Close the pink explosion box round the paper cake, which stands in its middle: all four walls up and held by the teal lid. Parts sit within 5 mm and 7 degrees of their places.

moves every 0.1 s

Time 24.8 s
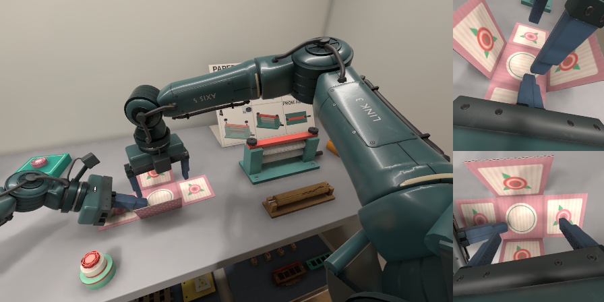C533 R457586346494599512584498555106e534517339 L445596338576554536542500409000e384550248

R526494524499463495500e524504503
R527500521499459495500e523506503
R525506516499459495500e521509503
R524510512499458495500e519511503
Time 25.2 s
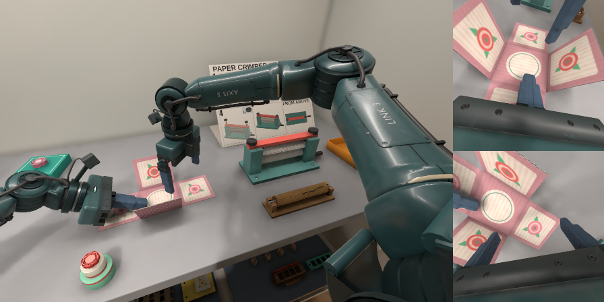C533 R470586355496600507532495595110e544520341 L445596338576554536542500409000e384550248

R525511511498458496500e519511502
R525511511498458497500
R523510510498460497500
R519508508498467498500
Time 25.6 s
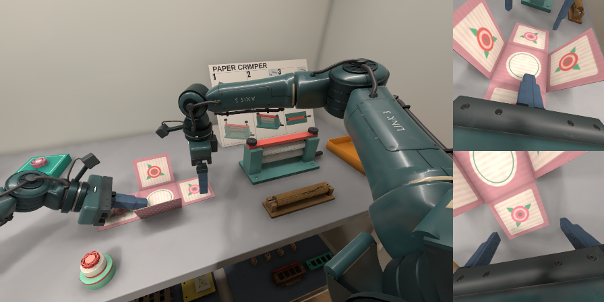C533 R480591360499600502471498596110e552525342 L445596338576554536542500409000e384550248

R513506507498476499500
R507504504499487499500
hold
hold
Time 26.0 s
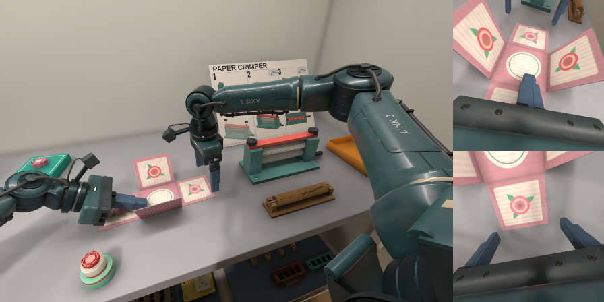C533 R483592361500600500456500590110e555527342 L445596338576554536542500409000e384550248

R501506497500502500500
R503512494500504500500
R503515495500504499500
R501514497500503500500
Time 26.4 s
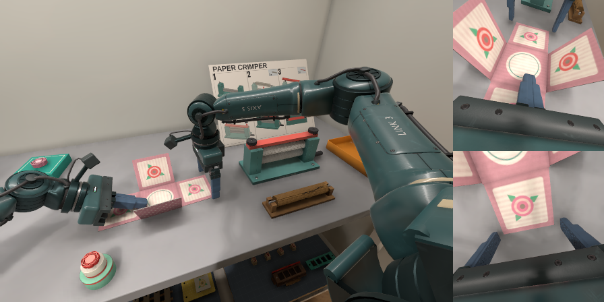C533 R484597359500600500460500592110e555529342 L445596338576554536542500409000e384550248

R500511499
R500506500
R500503501
R500503501500500500497
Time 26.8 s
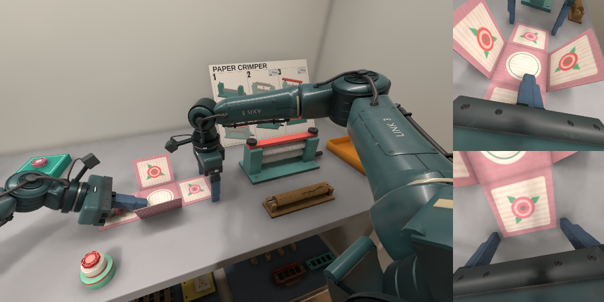C533 R484598359500600500461500592110e555530342 L445596338576554536542500409000e384550248

hold
R500503500500500500497
hold
R500503500500500500497
